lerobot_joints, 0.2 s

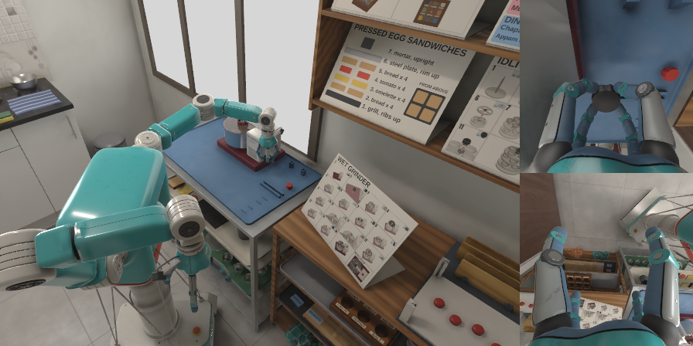R joints 12 147 8 108 -31 87 110, 315 -366 336, 0 0 -100, 0 100 0, 126, tips 0 -73 123, 72 0 123, 0 72 123, -72 0 123. L joints 84 73 -78 76 -80 86 16, 539 433 109, 1 -1 -100, 100 -9 1, 35, tips 0 23 123, 23 0 122, 0 -25 123, -25 0 123. Torso joints 359. Base. Camera 443 -835 1035, 4 78 -63, 100 -5 0
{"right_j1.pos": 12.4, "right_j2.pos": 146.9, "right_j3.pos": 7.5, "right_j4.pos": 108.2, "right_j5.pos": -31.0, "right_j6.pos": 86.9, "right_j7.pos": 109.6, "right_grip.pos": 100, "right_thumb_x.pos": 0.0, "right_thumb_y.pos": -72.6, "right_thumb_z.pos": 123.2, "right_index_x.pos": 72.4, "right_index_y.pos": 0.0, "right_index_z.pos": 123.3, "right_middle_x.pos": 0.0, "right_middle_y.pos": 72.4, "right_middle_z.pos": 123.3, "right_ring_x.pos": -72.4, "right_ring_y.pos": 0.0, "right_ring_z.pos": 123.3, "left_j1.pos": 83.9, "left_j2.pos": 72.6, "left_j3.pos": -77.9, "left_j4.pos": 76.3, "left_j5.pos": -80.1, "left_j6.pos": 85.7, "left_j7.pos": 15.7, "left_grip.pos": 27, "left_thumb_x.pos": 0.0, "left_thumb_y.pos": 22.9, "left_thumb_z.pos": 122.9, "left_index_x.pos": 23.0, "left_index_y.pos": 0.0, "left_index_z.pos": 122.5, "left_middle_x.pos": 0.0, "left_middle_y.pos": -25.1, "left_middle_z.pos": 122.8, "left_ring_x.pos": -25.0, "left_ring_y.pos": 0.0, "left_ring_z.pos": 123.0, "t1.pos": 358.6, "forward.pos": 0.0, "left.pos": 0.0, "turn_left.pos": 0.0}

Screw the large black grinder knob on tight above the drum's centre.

{"right_j1.pos": 12.5, "right_j2.pos": 146.8, "right_j3.pos": 7.5, "right_j4.pos": 108.3, "right_j5.pos": -31.0, "right_j6.pos": 86.9, "right_j7.pos": 109.6, "right_grip.pos": 100, "right_thumb_x.pos": 0.0, "right_thumb_y.pos": -72.5, "right_thumb_z.pos": 123.2, "right_index_x.pos": 72.3, "right_index_y.pos": 0.0, "right_index_z.pos": 123.3, "right_middle_x.pos": 0.0, "right_middle_y.pos": 72.3, "right_middle_z.pos": 123.3, "right_ring_x.pos": -72.3, "right_ring_y.pos": 0.0, "right_ring_z.pos": 123.3, "left_j1.pos": 91.2, "left_j2.pos": 73.6, "left_j3.pos": -79.0, "left_j4.pos": 74.3, "left_j5.pos": -77.1, "left_j6.pos": 92.5, "left_j7.pos": 16.3, "left_grip.pos": 16, "left_thumb_x.pos": 0.0, "left_thumb_y.pos": 11.8, "left_thumb_z.pos": 118.1, "left_index_x.pos": 7.9, "left_index_y.pos": 0.0, "left_index_z.pos": 115.9, "left_middle_x.pos": 0.0, "left_middle_y.pos": -6.6, "left_middle_z.pos": 115.1, "left_ring_x.pos": -6.4, "left_ring_y.pos": 0.0, "left_ring_z.pos": 115.3, "t1.pos": 358.8, "forward.pos": 0.1, "left.pos": 0.0, "turn_left.pos": 0.0}
